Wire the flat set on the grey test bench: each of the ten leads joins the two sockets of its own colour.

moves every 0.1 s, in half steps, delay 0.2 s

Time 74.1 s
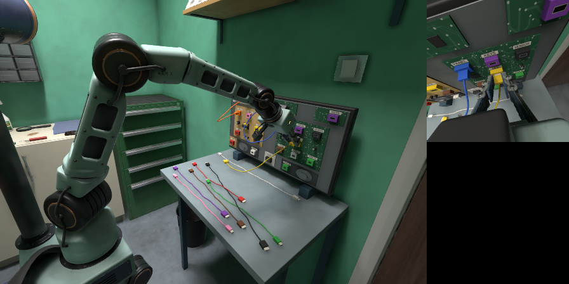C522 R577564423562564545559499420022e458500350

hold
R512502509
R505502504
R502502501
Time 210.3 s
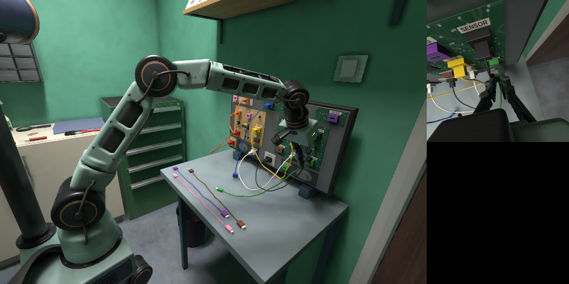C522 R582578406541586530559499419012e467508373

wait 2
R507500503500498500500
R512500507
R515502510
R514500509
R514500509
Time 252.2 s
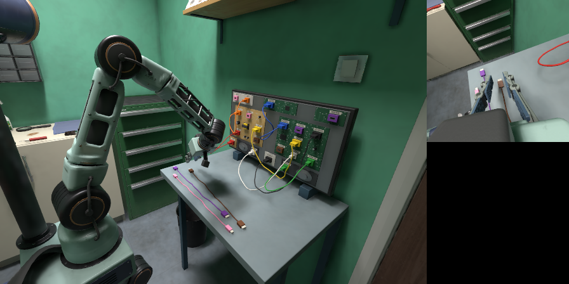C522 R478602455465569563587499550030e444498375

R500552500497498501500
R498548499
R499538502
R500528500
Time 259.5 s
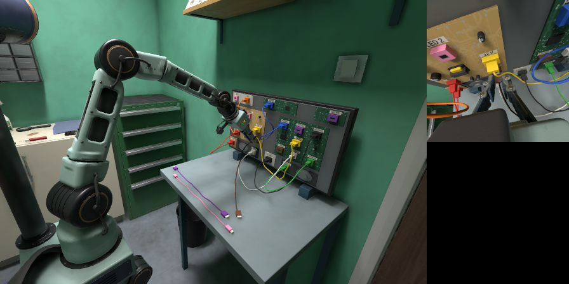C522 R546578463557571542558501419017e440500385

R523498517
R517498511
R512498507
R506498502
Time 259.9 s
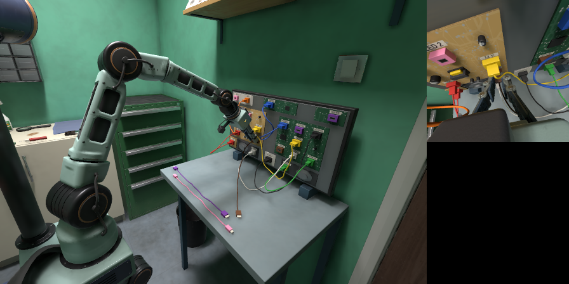C522 R547578463557571541558500419017e441501386

R500498500
R497498497
hold
hold
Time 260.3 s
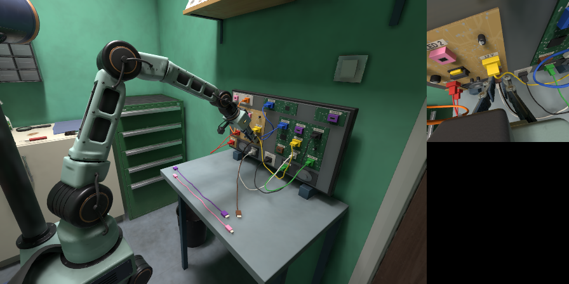C522 R547578463558569542558501419017e440500385

R501498498500500500512
R500500500
R502500501
hold
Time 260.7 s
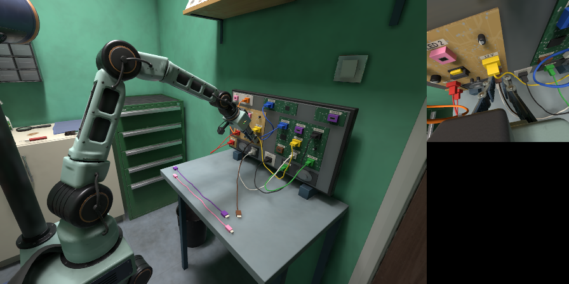C522 R547578463558569542558501419029e440500385

hold
hold
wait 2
R480484486
R460468470
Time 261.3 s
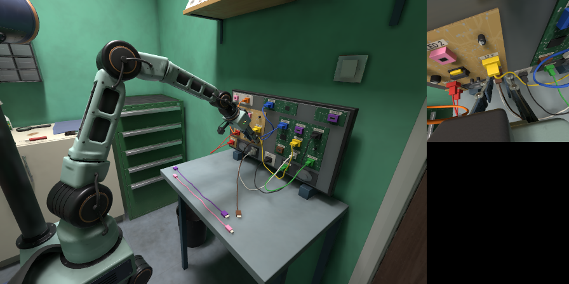C522 R547578463558569542558501419029e440500385

R441450458
R439452451500502500500
R462470443499512502500
R492498437497524501500
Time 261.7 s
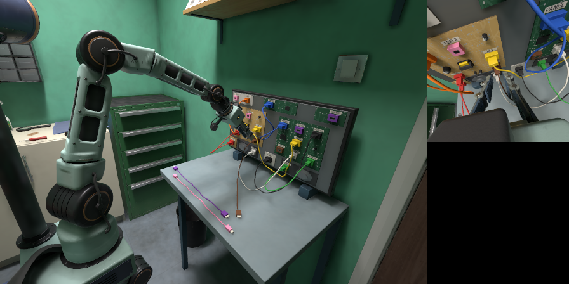C522 R536569455559569542558501419029e430494373

R505512442497532501500
R506512449497536501500
R509512454497538501500
R508512456497536501500
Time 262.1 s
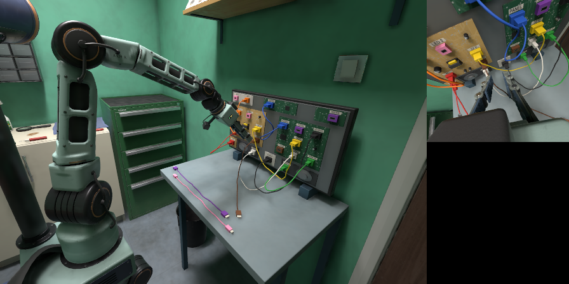C522 R536570442565570529539501408029e425493370

R507512458500536500500
R506514462500538500500
R503514463498538499500
R503512463498536499500
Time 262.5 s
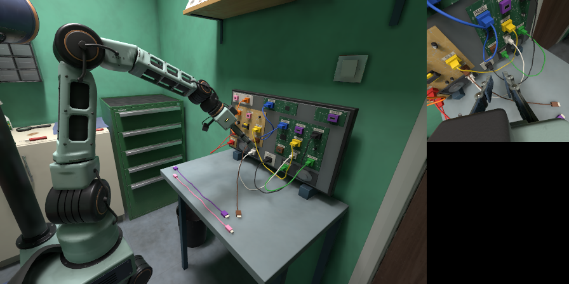C522 R537573433570571510513501401029e423494375

R503512465500536500500
R500514466500536500500
R499516468497536501500
R498516465497536501500
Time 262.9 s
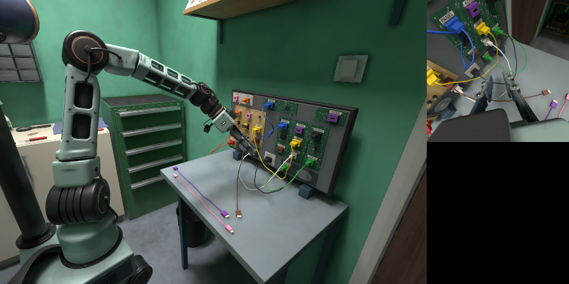C522 R538576425570571490486500401029e421497385

R498518465500536500500
R497518467500536500500
R497518469500536500500
R494518470498536499500
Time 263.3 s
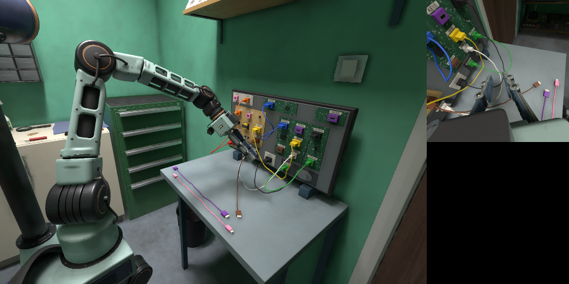C522 R537579418564571471459499409029e421502395

R492520469498536499500
R492520471500536500500e510534547
R490520470500536500500e514534544
R487522472498536499500
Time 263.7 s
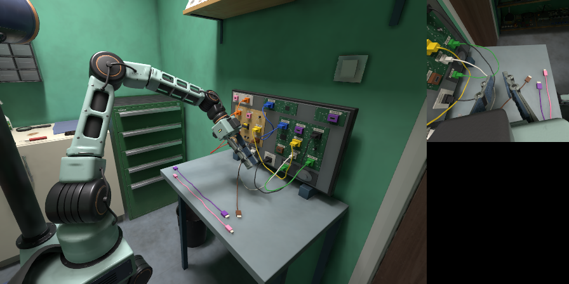C522 R536584411554571454436499423029e423509405

R487524472498536499500
R487524472500534500500
R485526471500534500500
R485528473500536500500
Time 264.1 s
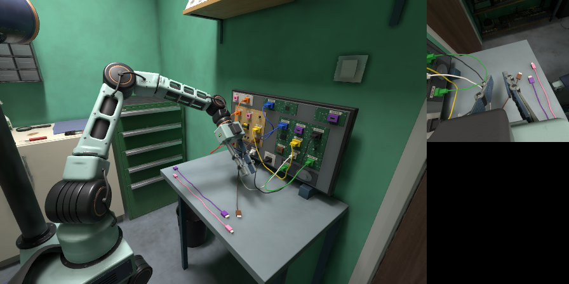C522 R533589405540570441418499443029e427516413

R482530474500536500500
R483530472498536499500
R483532472498536499500
R483536470500536500500
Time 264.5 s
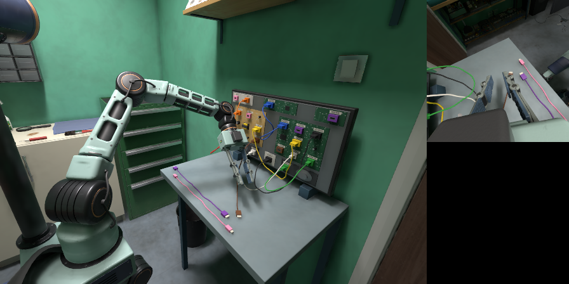C522 R529595399523570432405499468029e433523418

R486538469500534500500
R487538472501530498500
R490536475500520500500
R491528479500512500500
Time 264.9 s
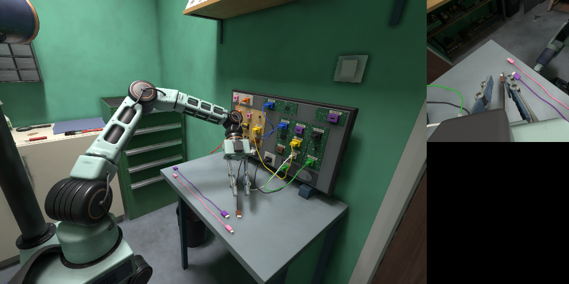C522 R526603393505570428400500493029e441529422

R495516490
hold
hold
hold
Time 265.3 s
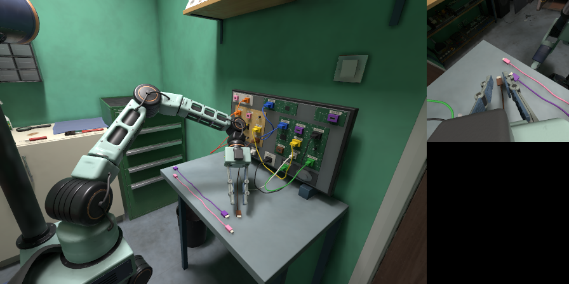C522 R525607390501570428400500498029e442531422

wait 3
R501506498
R501514496
R501520496
R501522496
R501524496501502498500
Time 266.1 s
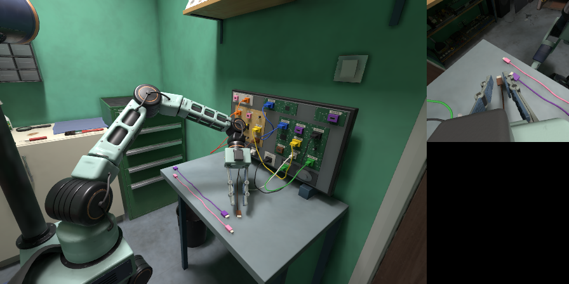C522 R525609389501570428400500498029e443532423

R501524498
R500520500
R499516502
hold
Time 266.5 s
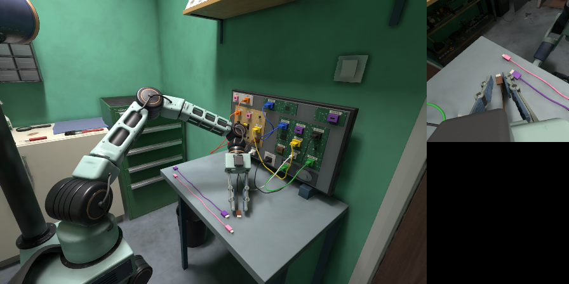C522 R525614389501570428400501499029e444534424

R500502500
R500500500500500500471
hold
hold
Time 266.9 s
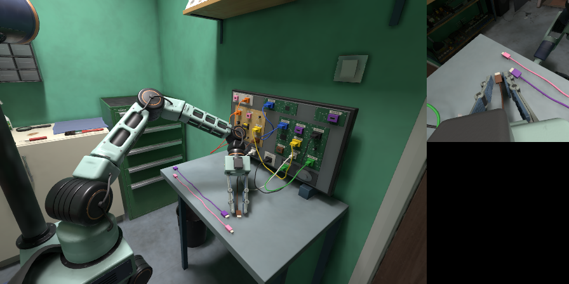C522 R525616389501570428400501499029e444535424

hold
hold
hold
hold
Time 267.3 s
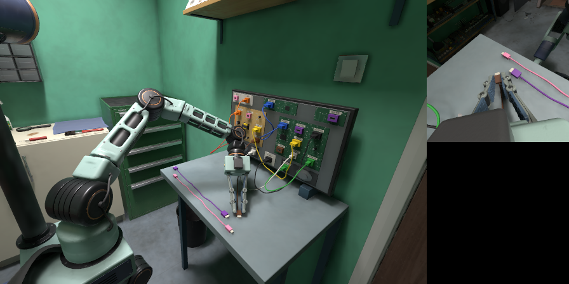C522 R525616389501570428400501499017e444535424

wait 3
R500474511
R502450522500496500500
R503446527502484501500
R504456523499472502500
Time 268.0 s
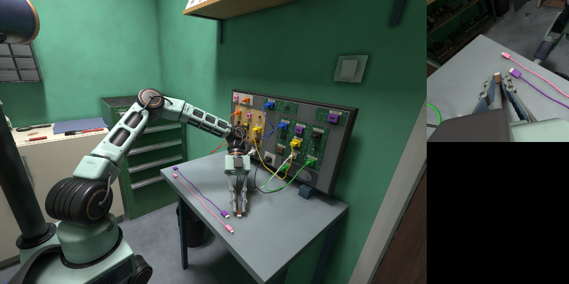C522 R525610391502570428400501498017e443533423

R506460524499464502500
R508464524500464500500
R509466522500464500500
R509470522499464502500
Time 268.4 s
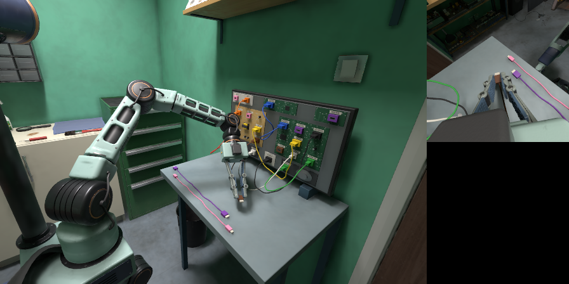C522 R526602396516570431403500477017e434525420

R510474523499464502500
R512478524500466500500
R512480524500466500500
R513480522500464500500
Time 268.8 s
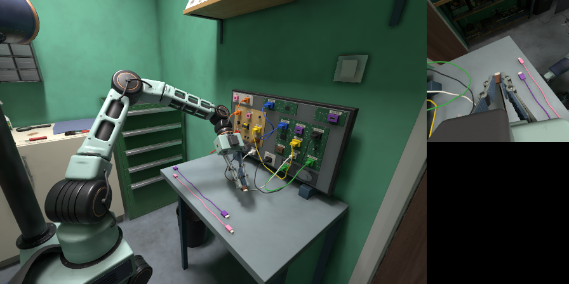C522 R529595402536570439414499449017e426518415

R515482523500464500500
R514486525500464500500
R514488525502464501500
R515488523502464501500
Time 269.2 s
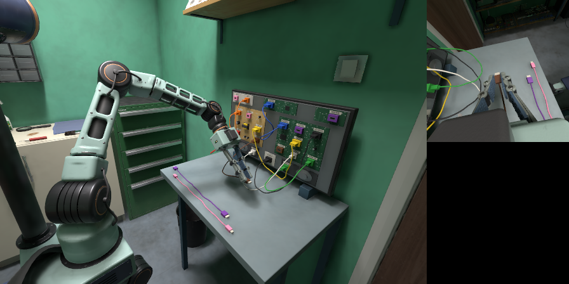C522 R531592406549570449429499430017e421511408

R515490523500464500500
R515490523500466500500
R517490523500466500500
R518490522500464500500
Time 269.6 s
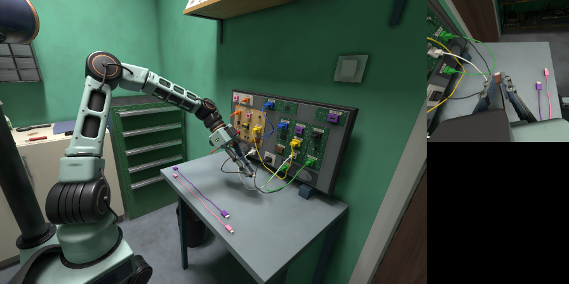C522 R535590411561571464451499413017e419505400

R518492522501464498500
R520492520503464499500
R519492522502464501500
R519492522500464500500
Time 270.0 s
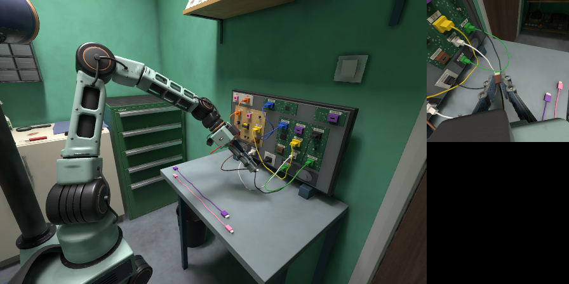C522 R539588416569570482476499403017e420500391

R521492523500464500500
R522492521500464500500
R522490521502464501500
R523490524502464501500
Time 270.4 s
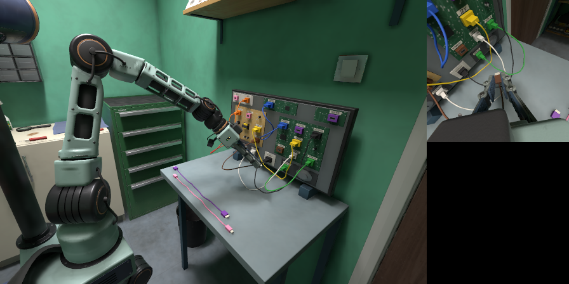C522 R543586421571570501503499400017e425497382

R527490525502464501500
R528488523501464498500
R526488521501466498500
R525486518503468499500
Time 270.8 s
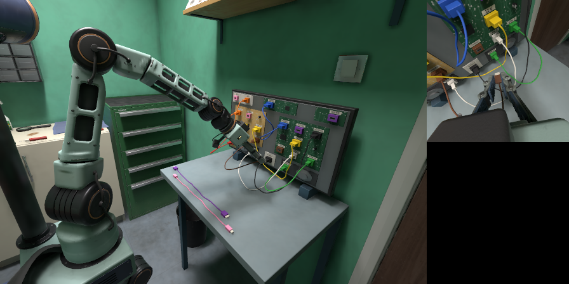C522 R549584426568570521529500404017e433495373

R528488517502470501500e541504471
R533486519500468500500e545506476
R533486519501472498500
R533486510503482499500
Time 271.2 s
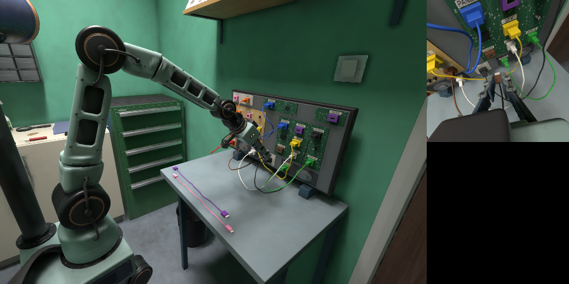C522 R555581430562569536550500414017e443496367

R523492507
hold
hold
hold
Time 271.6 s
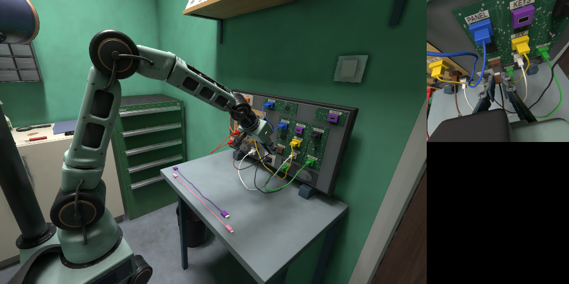C522 R561578432558569543560500420017e448497365

R500500500500498500500
hold
R501500498500500500500
R500500500
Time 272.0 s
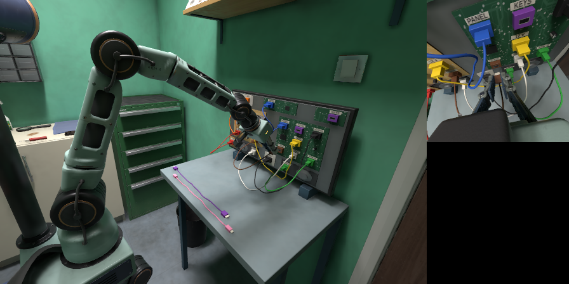C522 R561578432558569544560500420017e448497365

hold
hold
R509500505
R515498510498502499500
R518498513
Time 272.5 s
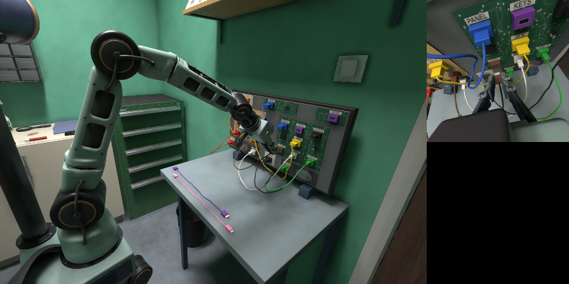C522 R561578432558569544560500420017e449497365

R518498513500502500500
R517500511
R512500509
R507500505
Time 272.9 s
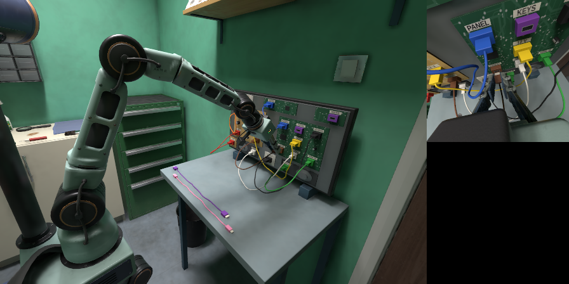C522 R565578435558569542559500419017e452499368

hold
hold
R510500508
R517500513
R522500517
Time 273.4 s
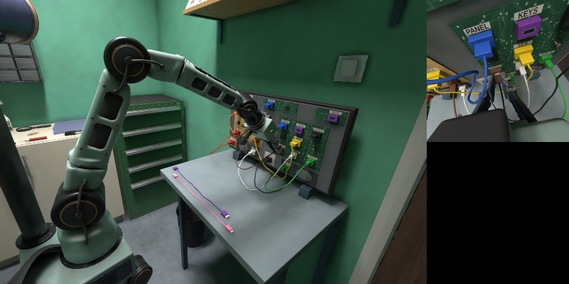C522 R566578436558570542559500419017e452499369

R525502518
R520502514
hold
R512500509
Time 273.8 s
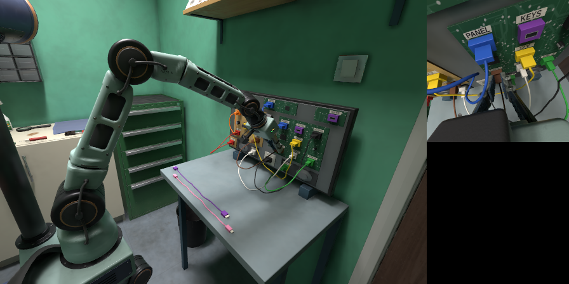C522 R567578437557571542559500420017e454500370

R505500504
R500500500
R497500497
hold
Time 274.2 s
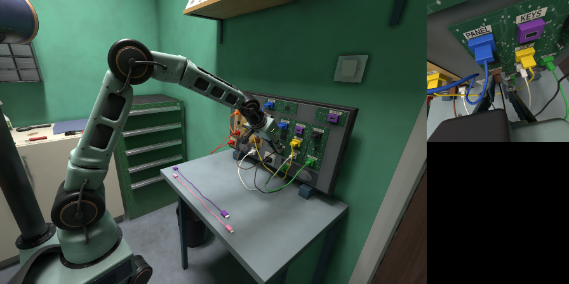C522 R567578437558570542559500419017e453500370

hold
R498500499500500500512
R500500500
R502500501
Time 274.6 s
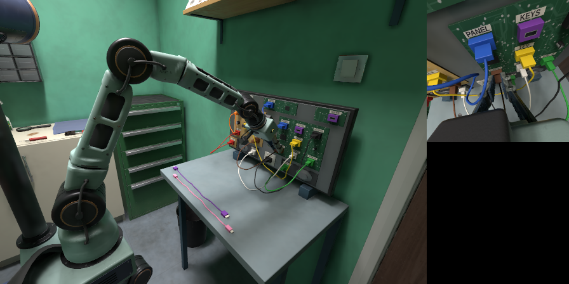C522 R567578437559569543559500419018e453500369

hold
hold
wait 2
R480484486
R459468472
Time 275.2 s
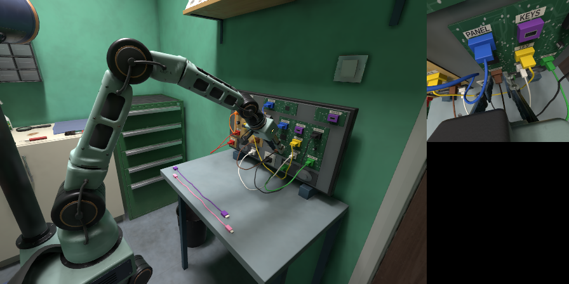C522 R567578437559569543559500419029e453500369

R443452459
R433452456
R423462477499494502500
R415478509499486502500
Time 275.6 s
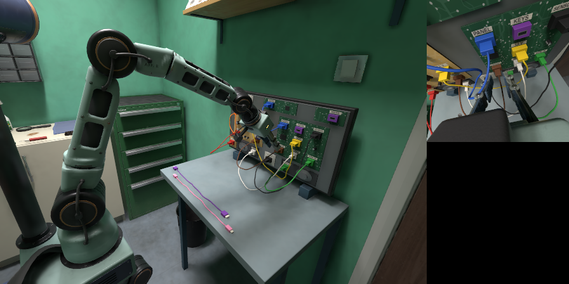C522 R556569429559568543559500419029e440494362

R418496537497474501500
R422504554497466501500
R427508558499464502500
R430508555501464503500
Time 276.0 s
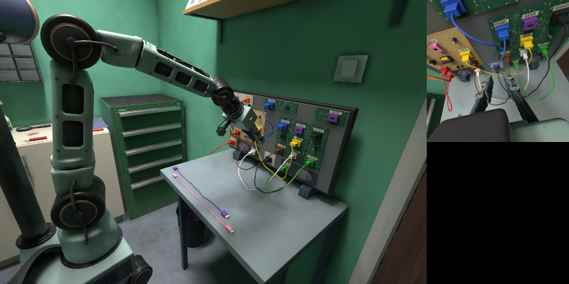C522 R540567433552569550570499428029e430492357

R434510550501462503500
R436512544499462502500
R436512540499462502500
R435512537499464502500
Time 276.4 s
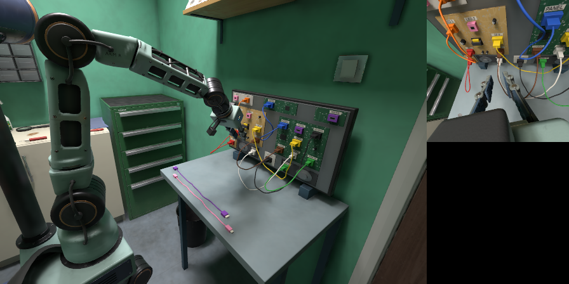C522 R525569445536570562587500450029e430492357

R434516533500464500500
R434518527502464501500
R437520521501464503500
R435522518499462502500
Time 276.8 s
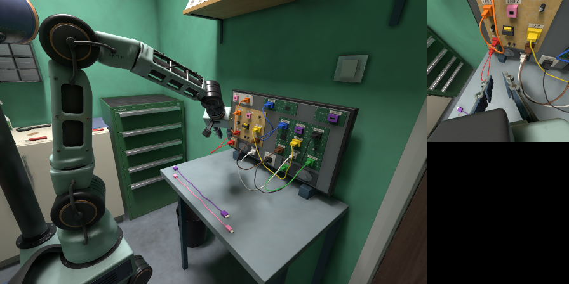C522 R510572453518570569597500475029e430492358

R432526515500462500500
R432528511500464500500
R433530507499464502500
R431532506501464503500
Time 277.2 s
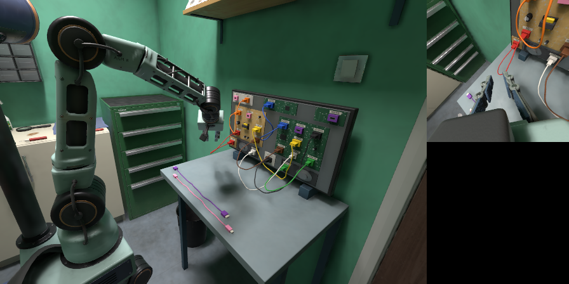C522 R496577456498570571600500503029e433493360

R430538506501464503500
R428542505500464500500
R426544504500462500500
R425548506500464500500
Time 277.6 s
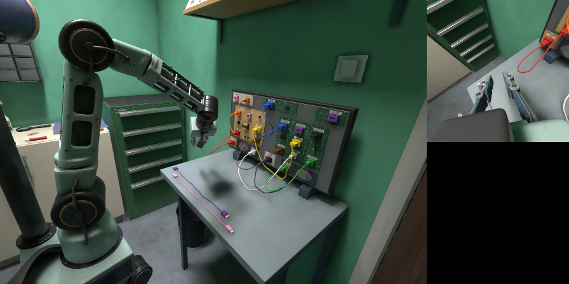C522 R481585458478570568596501530029e437494362

R427552507500466500500
R431554508499470502500
R448546506499482502500
R464534504500492500500
